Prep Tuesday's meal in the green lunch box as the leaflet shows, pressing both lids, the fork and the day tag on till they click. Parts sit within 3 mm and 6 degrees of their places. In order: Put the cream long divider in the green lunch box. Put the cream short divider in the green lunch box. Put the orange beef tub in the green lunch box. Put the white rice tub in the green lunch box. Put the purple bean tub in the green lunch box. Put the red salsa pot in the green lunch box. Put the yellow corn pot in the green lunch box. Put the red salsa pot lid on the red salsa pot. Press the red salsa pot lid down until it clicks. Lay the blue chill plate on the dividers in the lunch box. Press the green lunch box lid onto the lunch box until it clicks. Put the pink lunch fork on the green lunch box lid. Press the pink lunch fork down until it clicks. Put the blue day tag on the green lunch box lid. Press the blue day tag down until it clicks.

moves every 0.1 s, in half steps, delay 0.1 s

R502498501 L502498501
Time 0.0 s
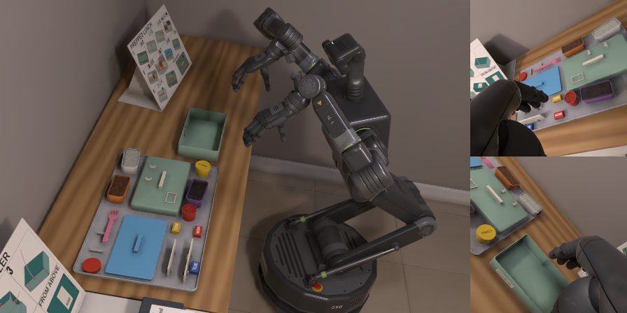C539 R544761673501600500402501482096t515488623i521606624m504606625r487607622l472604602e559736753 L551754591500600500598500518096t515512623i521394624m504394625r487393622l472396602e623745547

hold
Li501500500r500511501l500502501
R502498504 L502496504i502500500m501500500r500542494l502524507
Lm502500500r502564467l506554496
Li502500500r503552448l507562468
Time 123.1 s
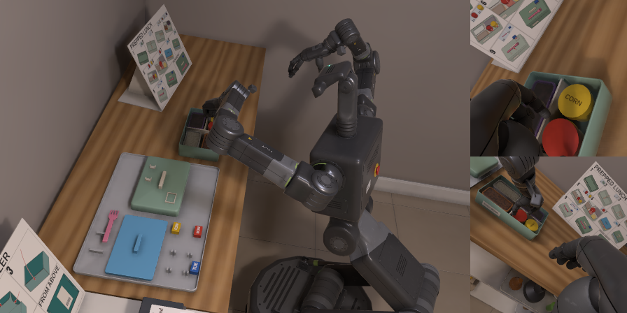C539 R596761703500600500401500511096t515488623i521606624m504606625r487607622l472604602e661762743 L516814691500600501568501426035t516487624i515419625m506455562r490458556l478458551e521757594

L482490519515500513500t499500500m500502507r500501506l501502505
L483500517517500517500m500502508r500501506l500501503e500500500
L485500514514500515500m500500506l501502505
L491498509509500509500m500499505r500500502l500501504
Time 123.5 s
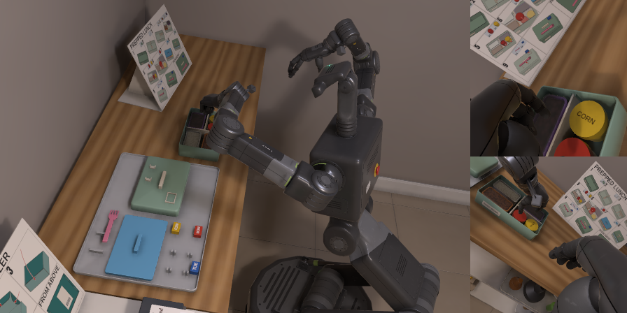C539 R596761703501600500401501511096t515488623i521606624m504606625r487607622l472604602e661763743 L512812696490599510567514427034t515487624i515419625m506458570r490459562l478460555e521757594

Lr500500502
Lr500500502
Lm500500501r500500502l500500501
Lr500500502l501500501
L502502497
L502514497
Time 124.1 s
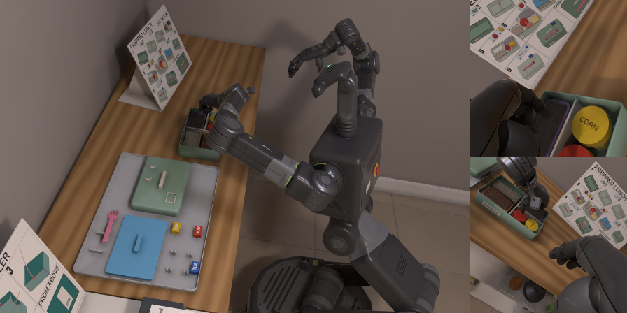C539 R596761703500600500401500511096t515488623i521606624m504606625r487607622l472604602e661763743 L511812697488599512567517428035t515487624i515419625m506457574r490459565l478461559e521757594

L501524498503500500500
L501528498
L500524497
L500526497
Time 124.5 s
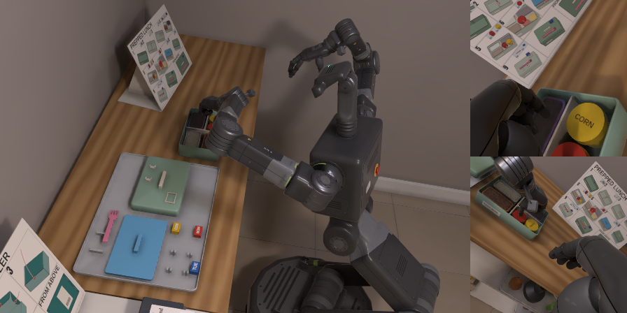C539 R596761703500600500401500511096t515488623i521606624m504606625r487607622l472604602e661762743 L511815697488598514567518428035t515487624i515419625m506457574r490459566l479461559e520759594

L500520497
L498504499
L497486498t501502501
L497468498500500503500e506478499
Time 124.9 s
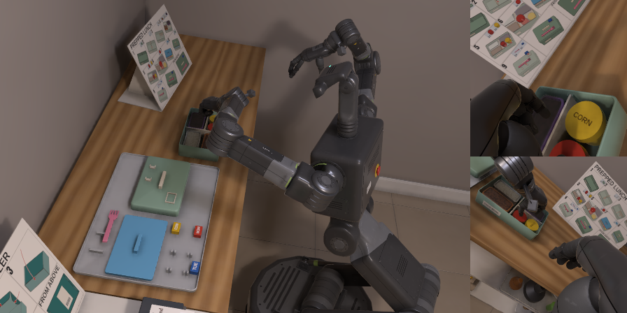C539 R596761703501600500401501511096t515488623i521606624m504606625r487607622l472604602e661763743 L511815697489599513567517428033t514485624i515419625m506457574r490459566l479461559e520760594

L501458496
L503468495
hold
hold
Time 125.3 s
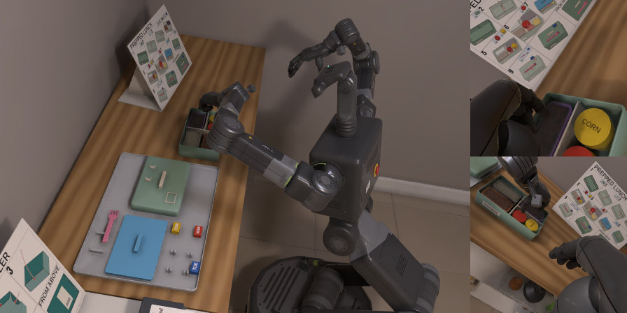C539 R596761703500600500401500511096t515488623i521606624m504606625r487607622l472604602e661763743 L511810697488598513567518428035t515487625i515419625m506457574r490459566l479461559e521756594

hold
L502490518505500503500
L503482541509500509500
L503494561512500511500
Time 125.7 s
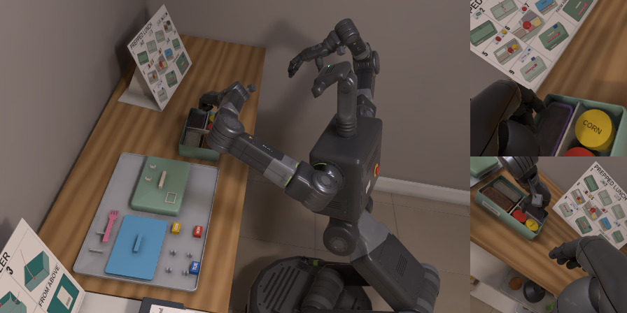C539 R596761703501600500401501511096t515488623i521606624m504606625r487607622l472604602e661763743 L511809698487598514567519428035t515487625i515419625m506457574r490459566l479461559e521756595

L503512566512500511500
L502528546509500509500e515522540
L501530516
L501524498
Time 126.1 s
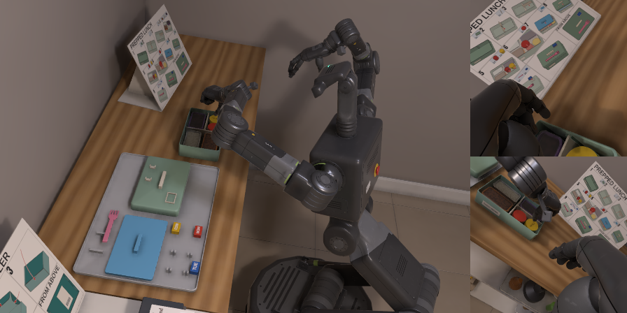C539 R596761703500600500401500511096t515488623i521606624m504606625r487607622l472604602e661763743 L511811710481596521565528429035t515487625i515419625m506457574r490459566l479461559e525760604

L503518495
L506508499
L512506501
L513504502
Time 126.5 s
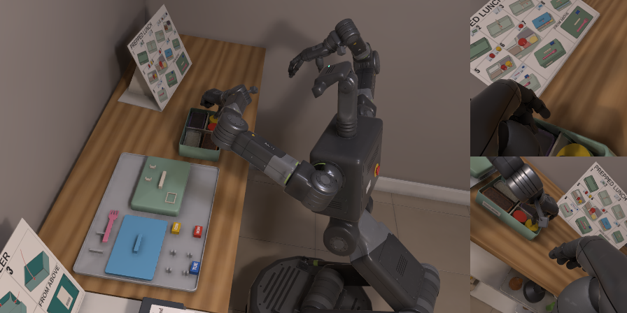C539 R596761702500600500401500511096t515488623i521606624m504606625r487607622l472604602e661762743 L511814710480596522565529430033t514486625i515419625m506457574r490459566l479461559e525762605

L512500501t502502500
L507486497t503503500
L505470493500500497500t503504500
L499464480493500493500t501502500
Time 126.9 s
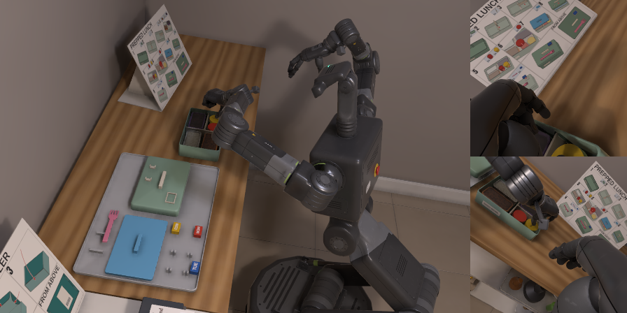C539 R596761703501600500401501511096t515488623i521606624m504606625r487607622l472604602e661763743 L513814711480596521565529429033t514486624i515419625m506457574r490459566l479461559e525761606

L497472466485500487500t499500500
L497484456479500481500t499499500
L498492454476500478500e498486486
L499496460479500481500e499490492
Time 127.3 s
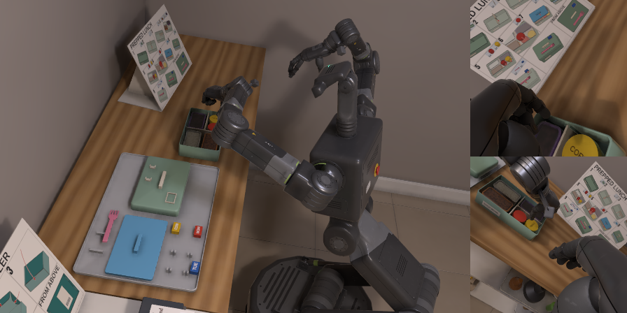C539 R596761703500600500401500511096t515488623i521606624m504606625r487607622l472604602e661762743 L513809705489599512567517427035t515487624i515419625m506457574r490459566l479461559e524758602

L500496468484500484500e500494497
L501498481491500491500
hold
hold
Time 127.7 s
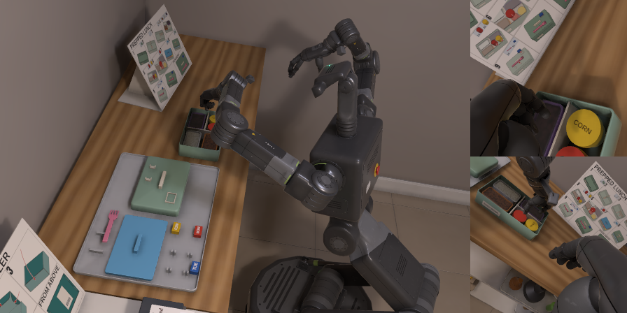C539 R596761703500600500401500511096t515488623i521606624m504606625r487607622l472604602e661762743 L513809699500600501568501426034t515487624i515419625m506457574r490459566l479461559e524756600

hold
L497494510505500506500
L494492523514500512500
L492492536522500521500
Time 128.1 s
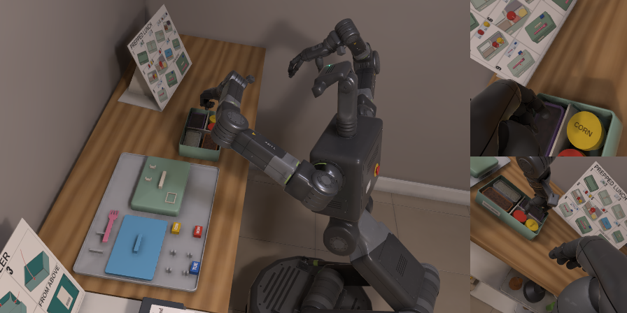C539 R596761703501600500401500511096t515488623i521606624m504606625r487607622l472604602e661762743 L513808700497600503568504426034t515487624i515419625m506457574r490459566l479461559e524756601

L490496542524500525500
L493512537524500522500
L495528528518500516500
L498534513510500510500
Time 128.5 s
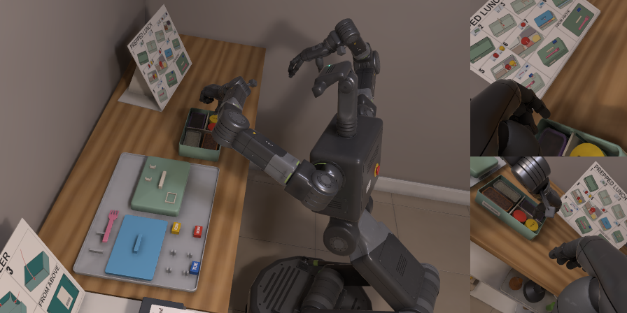C539 R596761703500600500401500511096t515488623i521606624m504606625r487607622l472604602e661762743 L510810709483597519566526429034t515487624i515419625m506457574r490459566l479461559e525758603

L500524503
L504516498
L508508499e504500508
L511506498
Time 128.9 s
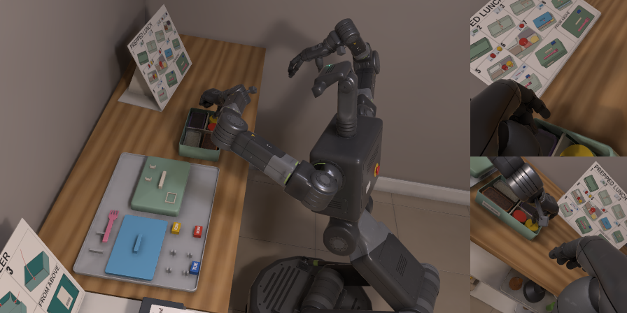C539 R596761703500600500401500511096t515488623i521606624m504606625r487607622l472604602e661762743 L510814710480596521565530430034t514486624i515419625m506457574r490459566l479461559e524762605

L513506499
L512504501t503503500
L514502500t504505501
L514500500
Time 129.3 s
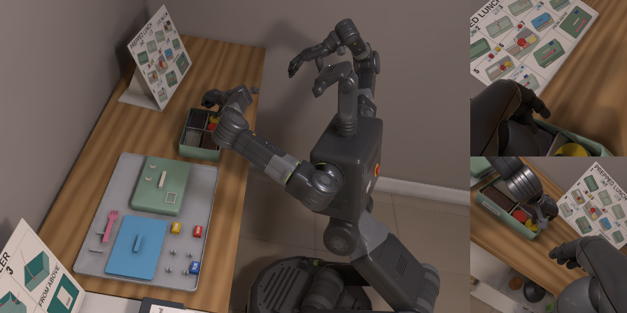C539 R596761703501600500401501511096t515488623i521606624m504606625r487607622l472604602e661762743 L512815711480596521565529430031t513483624i515419625m506457574r490459566l479461559e525761605

L513496499t504506501
L508484499t504506500
L503470492498500496500t503506500
L498466479491500491500t500501500
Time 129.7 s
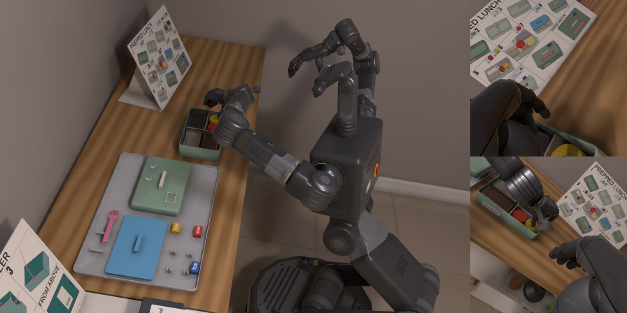C539 R596761703501600500401501511096t515488623i521606624m504606625r487607622l472604602e661762743 L514813711480596521565529429036t517489625i515419625m506457574r490459566l479461559e526760606

L495474465483500486500t498498500
L494484457479500481500
L494492457478500479500t498498500
L496494460479500481500e499490492
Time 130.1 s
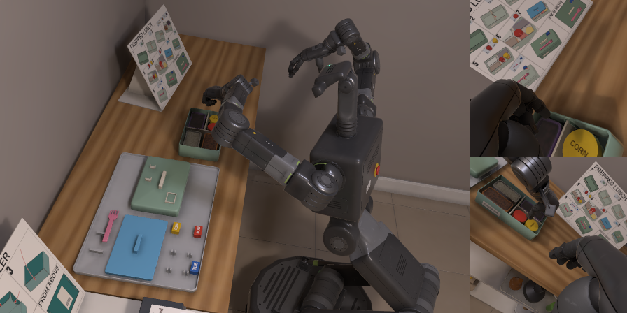C539 R596761703500600500401500511096t515488623i521606624m504606625r487607622l472604602e661762743 L513809704491599509567513427035t516488624i515419625m506457574r490459566l479461559e525757603

L498496469484500484500
L498496482491500491500
L501498491
hold
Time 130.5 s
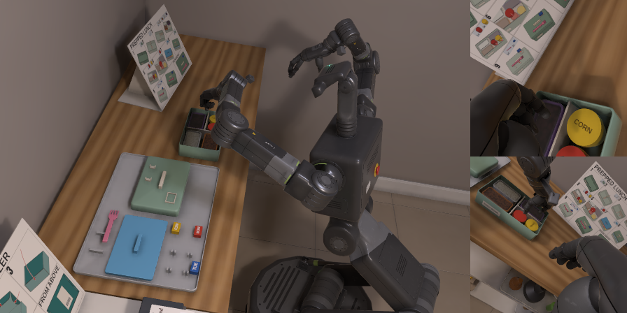C539 R596761703500600500401500511096t515488623i521606624m504606625r487607622l472604602e661762743 L513809699500600500568500426035t515487625i515419625m506457574r490459566l479461559e524756601

hold
hold
L497494510505500506500
L493494524512500514500
L492492536522500521500
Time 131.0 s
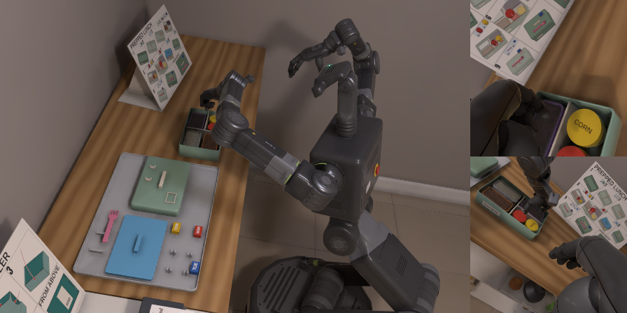C539 R596761703500600500401500511096t515488623i521606624m504606625r487607622l472604602e661762743 L513808699498600501568502426035t515487625i515419625m506457574r490459566l479461559e524756601

L492496543525500523500
L492512539524500522500
L494528530518500516500
L498534513510500510500e501520513
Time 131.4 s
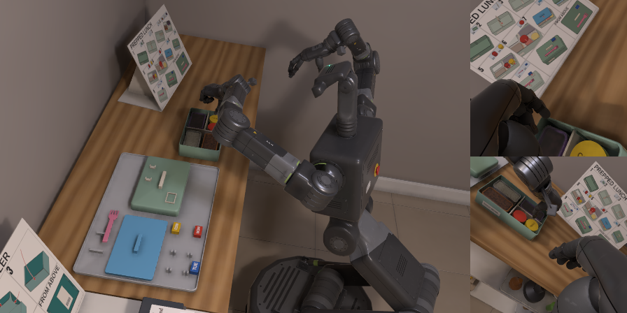C539 R596761703500600500401500511096t515488623i521606624m504606625r487607622l472604602e661762743 L510808708484597516566523428035t515487625i515419625m506457574r490459566l479461559e525757604

L500526503e501512508
L504516498
L507508497
L511506498
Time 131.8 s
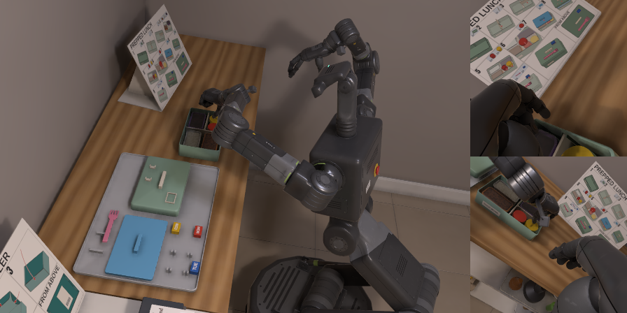C539 R596761703500600500401500511096t515488623i521606624m504606625r487607622l472604602e661762743 L510814711479596521565529430034t515487624i515419625m506457574r490459566l479461559e525760605

L513504499t501501500
L514504500t502503500
L514502500t503504500
L514500498
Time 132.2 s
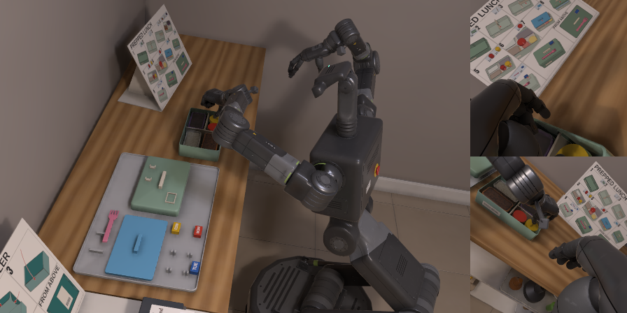C539 R596761703501600500401500511096t515488623i521606624m504606625r487607622l472604602e661762743 L512815711479596521565529430031t513484624i515419625m506457574r490459566l479461559e526760606

L511496498t503506501e499510502
L507482497e497510500
L503468492498500496500e496502495
L498466479491500491500t500499500
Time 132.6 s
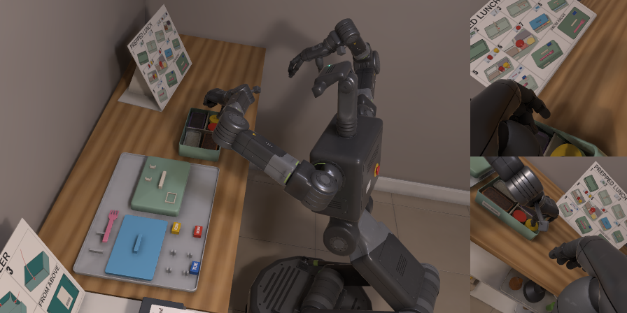C539 R596761703500600500401500511096t515488623i521606624m504606625r487607622l472604602e661762743 L514814711480596521565529429036t516489625i515419625m506457574r490459566l479461559e525762606

L494472467483500486500t499498500
L494484457479500481500
L495492455478500479500
L496496460479500481500
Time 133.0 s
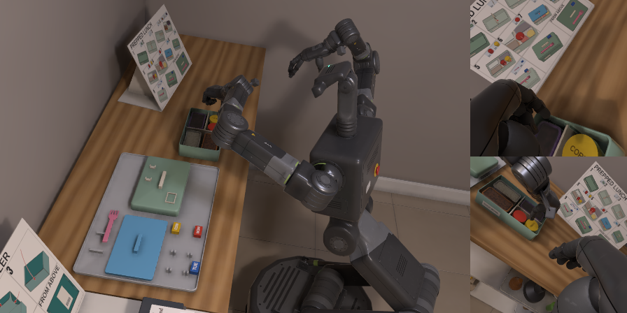C539 R596761703500600500401500511096t515488623i521606624m504606625r487607622l472604602e661762743 L513809705489599511567516427035t515488625i515419625m506457574r490459566l479461559e524759603

L499496470484500484500
L501496481491500491500
hold
L500496497
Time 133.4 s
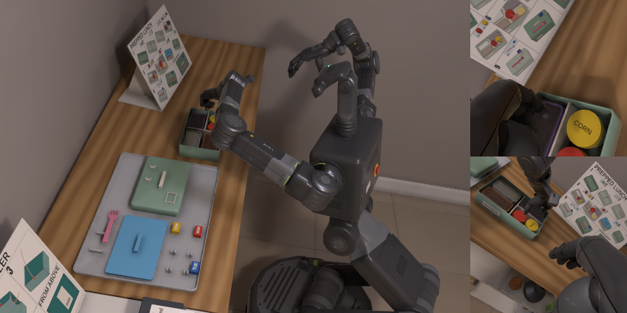C539 R596761703501600500401500511096t515488623i521606624m504606625r487607622l472604602e661762743 L513809699500600500568500426035t515488625i515419625m506457574r490459566l479461559e523759601

L500498497
hold
Li501499500m500500501
Lt500505500i502493501m499499511
Lt500514501i505484501m499487534
